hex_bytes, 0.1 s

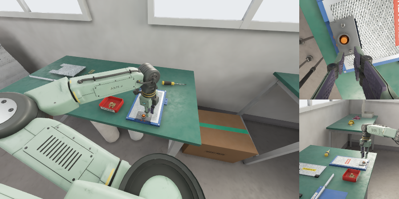R -4 459 331, 0 100 0, 50 0 87, 20. Base. Head 13 47. Camera 530, 0 73 68, 100 0 0

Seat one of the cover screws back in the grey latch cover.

84E7E7800803802741A7F800800800800800
